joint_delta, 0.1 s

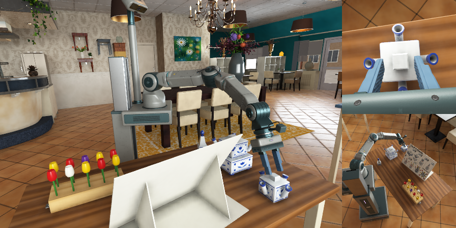R joints 24 83 -58 59 -110 -42 -11, 546 -581 102, 16 -40 -90, -92 -38 1, 46. Torso joints 587. Base. Camera 184 -1215 487, -2 97 -24, 100 1 -4

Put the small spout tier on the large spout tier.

R504517502489505514506500 B500500500
